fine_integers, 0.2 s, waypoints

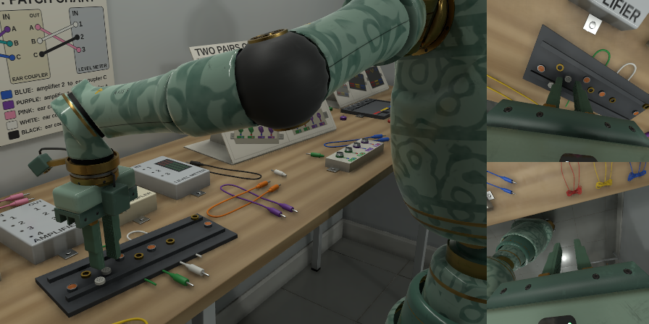R 308 -414 193, 1 1 -100, 26 -97 -1, 25. L 236 640 39, -2 0 -100, 42 -91 -1, 22. Base. Camera -366 832 405, 76 -55 -35, -59 -81 0
30772,-41433,19306,-31029,-4082,-147,2460,23601,64020,3859,-30649,-6785,246,2217,0,0,0

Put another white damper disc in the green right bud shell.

30785,-41439,19299,-31027,-4082,-143,2460,23684,64105,3425,-30651,-6785,257,1917,-2,13,0
